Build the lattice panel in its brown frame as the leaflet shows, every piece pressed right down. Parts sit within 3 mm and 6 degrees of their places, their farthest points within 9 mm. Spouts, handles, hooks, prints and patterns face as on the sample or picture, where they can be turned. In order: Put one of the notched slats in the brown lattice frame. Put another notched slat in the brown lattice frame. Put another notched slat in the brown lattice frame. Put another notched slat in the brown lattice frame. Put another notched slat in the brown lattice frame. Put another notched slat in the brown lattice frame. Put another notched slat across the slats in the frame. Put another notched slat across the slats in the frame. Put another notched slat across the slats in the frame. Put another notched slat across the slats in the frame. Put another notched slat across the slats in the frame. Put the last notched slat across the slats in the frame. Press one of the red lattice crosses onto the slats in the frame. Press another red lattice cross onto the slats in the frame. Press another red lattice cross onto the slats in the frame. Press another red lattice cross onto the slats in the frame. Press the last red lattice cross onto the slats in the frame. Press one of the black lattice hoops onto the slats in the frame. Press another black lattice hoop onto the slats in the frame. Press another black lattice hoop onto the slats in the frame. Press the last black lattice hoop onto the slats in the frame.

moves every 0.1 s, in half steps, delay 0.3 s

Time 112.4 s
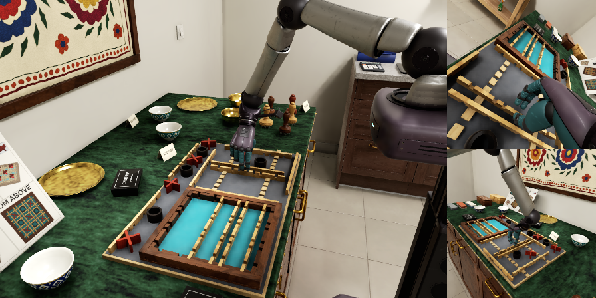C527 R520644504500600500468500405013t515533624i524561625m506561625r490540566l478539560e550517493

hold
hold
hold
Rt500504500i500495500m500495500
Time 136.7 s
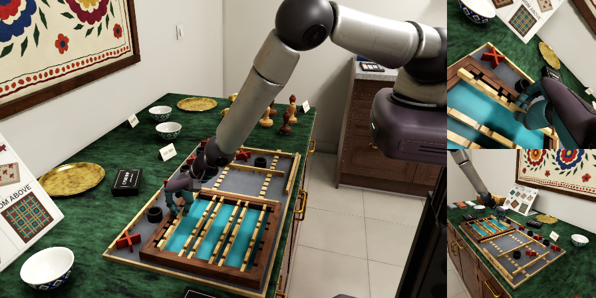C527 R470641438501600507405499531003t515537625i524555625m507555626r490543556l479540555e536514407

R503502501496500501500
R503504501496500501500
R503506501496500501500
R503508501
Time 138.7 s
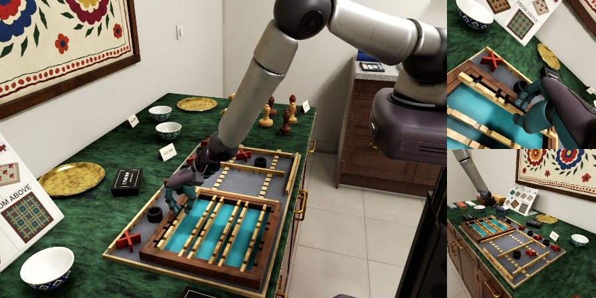C527 R471638438499600503405498531013t515532624i524561625m507560625r490543556l478540555e536509411

R507538502l501500501
R507542502r500500502
R507540502i500502501r500500502
R507530502m499500501l500499501
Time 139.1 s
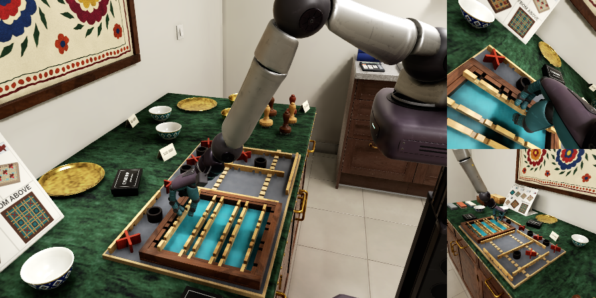C527 R473640437499600500405499532013t515532625i524560625m507561625r490541561l478540558e535510412

R509528501r500500502
Ri500505502
Ri501506502m500504502r500499501
Ri501508503
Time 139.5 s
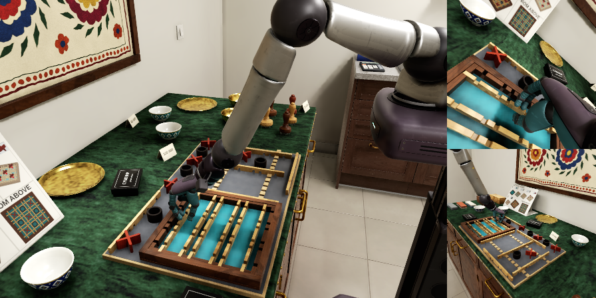C527 R473643437498600500405498532011t515532625i523558624m506559624r490541564l479540559e534513412

Ri501509503m501505503
Ri501510503m501506503
Ri502510503m501506503
R514508503i502511503m501507503
R516476509i502512503
R525456527500506496500i502511503m501506503
R535448555499516498500i501505502m500503502
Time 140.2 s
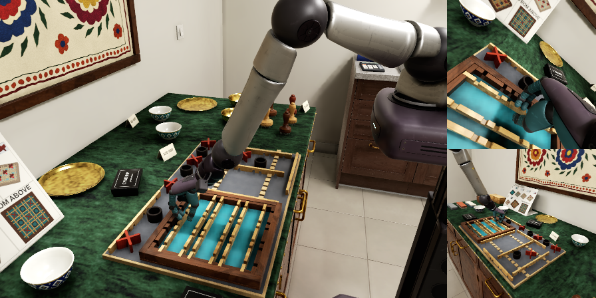C527 R472644437497600500405497531011t515532625i523557624m506559624r490540565l478539559e534514412

R548458572499528498500i499495499m499497499r500500501
R553476579500538500500i499492498m499496498
R552490577500546500500i499493498
R549496574500548500500m500498499
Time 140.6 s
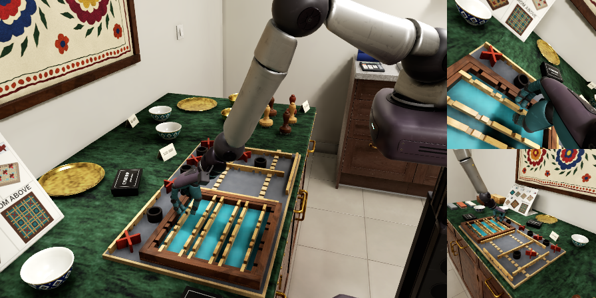C527 R476639441499600500406499534020t515532625i525569627m507566627r490540565l478539559e536508413

R548498572500548500500
R546498573500548500500
R546498573500548500500
R548500572500550500500
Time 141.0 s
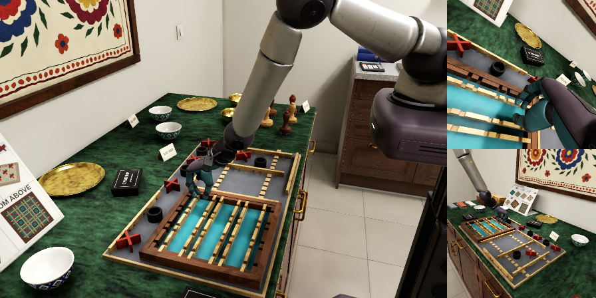C527 R484636453500600500417500556014t515532625i524561626m506562625r490540566l478539559e537506412

R548500572502550499500
R547500570502548499500
R546498573502548499500
R546498573500548500500
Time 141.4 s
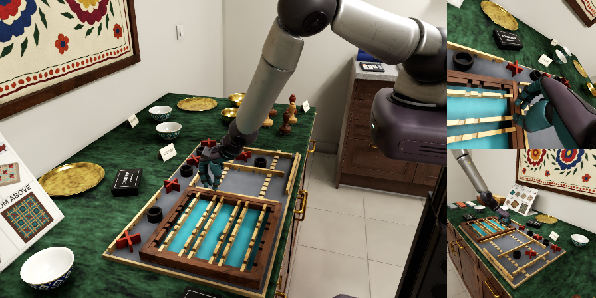C527 R492636466500600500436500577014t515532625i524561625m506561625r490540566l478539559e537509408

R546498573500548500500
R546498573500548500500
R548500572500548500500
R548500572500548500500
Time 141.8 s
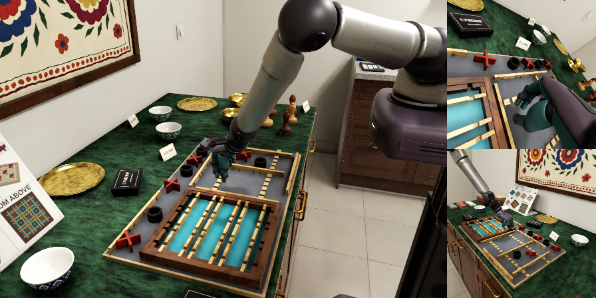C527 R499636477500600500460500592014t515532625i524561625m506561625r490540566l478539559e537515404

R548500572500548500500
R548498572500550500500
R549500574500548500500
R549502576500548500500
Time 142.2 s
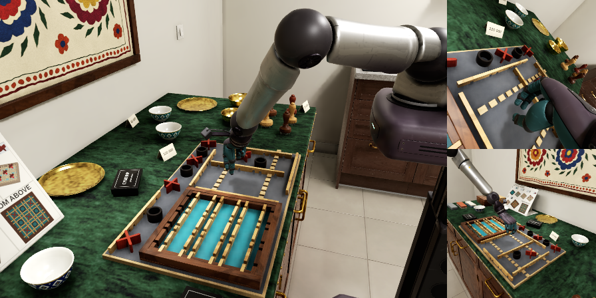C527 R507636489500600500488500599014t515532625i524561625m506561625r490540566l478539559e535522404

R549508574500542500500
R545516569502534499500
R537522554502522499500
R527526537500512500500
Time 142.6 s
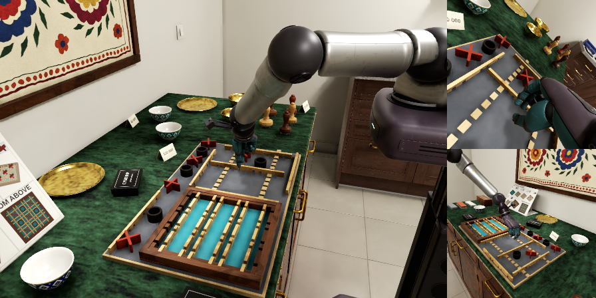C527 R515636502500600500516500599014t515532625i524561625m506561625r490540566l478539559e533529408

R516522520
R507514508
hold
hold
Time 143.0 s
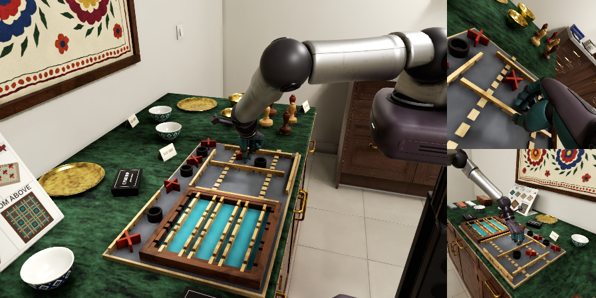C527 R520639511500600501531499595014t515532625i524561625m506561625r490540566l478539559e530535414

hold
R501516502
R499532503
R501540502
R501534502
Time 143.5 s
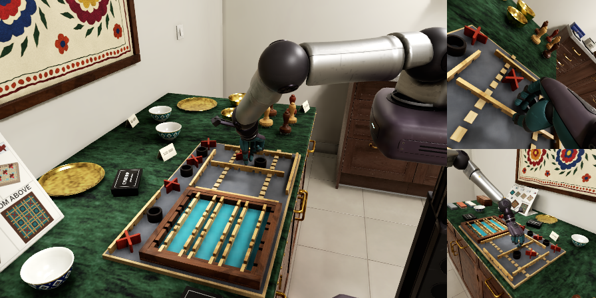C527 R521641512500600500532500595014t515532625i524561625m506561625r490540566l478539559e530536416

R503522501
R502510499500500500500
hold
hold
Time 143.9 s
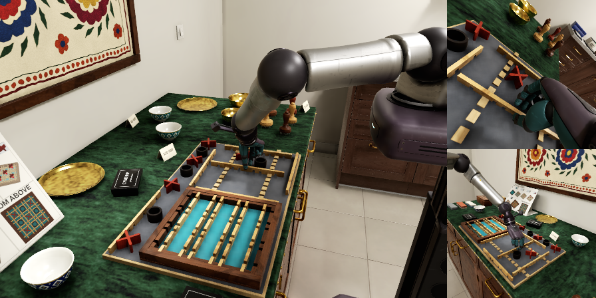C527 R521646512500600500532500595014t515532625i524561625m506561625r490540566l478539559e530541417

hold
Rt500506500i500495500m500495500
hold
Rt500507500i500494500m500495500
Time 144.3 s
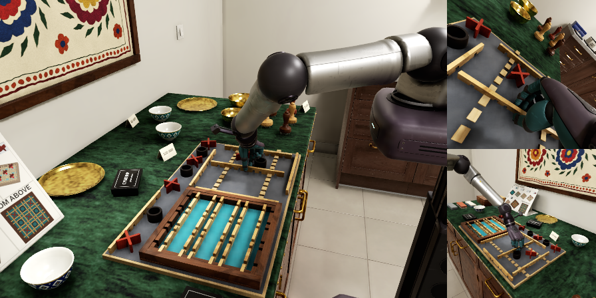C527 R521648512500600500532500595014t515532625i524561625m506561625r490540566l478539559e530542417

Ri500494500m500495500
Rt500505498i499498499m500498499
Rt501512496i498496498m500496498r500501498l501500499
Rt502519492i498494496m499494496r500500497l501500497
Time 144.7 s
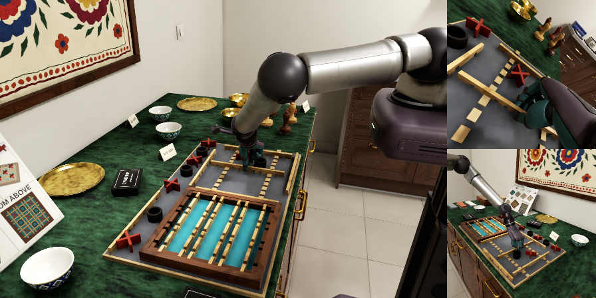C527 R521648512500600500532500595006t515536625i524557626m506557626r490540566l478539559e530542417

Rt502519493i498491497m499492496
R503498501r500500497
R503486503i498490497m500491496r500500497l500500498
R503470503l501501498
